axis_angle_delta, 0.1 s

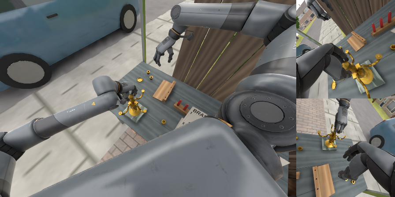R 539 -313 346, -7 -13 -99, 17 98 -14, 46, tips 17 15 124, 26 78 125, 6 78 125, -13 40 67. L 446 -53 242, 0 2 -100, -54 84 2, 32, tips 16 -23 123, 26 -71 125, 6 -72 125, -13 -41 63. Base. Head -23 59. Camera 113 -26 750, 47 -20 -86, -39 -92 0

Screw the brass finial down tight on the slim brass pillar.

right position: 0.0 0.0 0.0; gripper: 4.6; thumb: 0.0 0.0 0.0; index: 0.0 0.0 0.0; middle: 0.0 0.0 0.0; ring: 0.0 0.0 0.0
left position: -0.1 -0.4 0.2; rotation: -0.03 -0.03 1.00 27.5; gripper: 3.3; thumb: 0.1 0.0 0.0; index: 0.0 0.0 0.0; ring: 0.0 0.0 0.3
base: 0.0 0.0 0.0
